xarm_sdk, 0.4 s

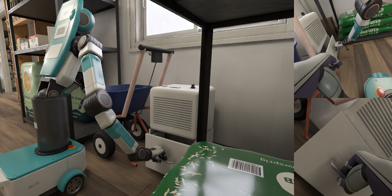R 368 -517 147, 50 -17 -85, 86 1 50, 3, tips 15 39 121, 21 59 122, 4 57 125, -13 60 121, -28 60 108. L 187 -90 431, -34 0 -94, -40 91 14, 93, tips 15 10 122, 21 -103 119, 4 -105 123, -13 -106 119, -28 -101 98. Camera -395 -1003 682, 78 60 -18, 61 -80 -1
right.set_servo_cartesian([367.9, -517.3, 146.9, 149.4, 8.9, 85.2])
right.set_gripper_position(32)
right.move_thumb(15.3, 39.4, 121.3)
right.move_index(21.2, 58.9, 122.1)
right.move_middle(3.9, 56.8, 125.0)
right.move_ring(-13.1, 60.0, 121.0)
right.move_little(-27.7, 59.7, 107.7)
left.set_servo_cartesian([186.8, -89.9, 431.0, 171.3, -17.9, -153.7])
left.set_gripper_position(850)
left.move_thumb(15.0, 9.7, 122.0)
left.move_index(21.3, -103.4, 119.1)
left.move_middle(4.0, -104.9, 122.9)
left.move_ring(-12.6, -105.6, 119.4)
left.move_little(-28.4, -101.5, 98.4)

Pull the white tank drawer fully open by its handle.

right.set_servo_cartesian([292.3, -516.8, 145.4, 149.5, 8.9, 84.9])
right.set_gripper_position(0)
right.move_thumb(19.4, 69.5, 104.6)
right.move_index(19.9, 41.0, 115.7)
right.move_middle(4.9, 41.3, 117.3)
right.move_ring(-12.1, 50.8, 117.9)
right.move_little(-26.8, 56.7, 107.8)
left.set_servo_cartesian([186.5, -90.0, 431.0, 171.3, -17.9, -153.7])
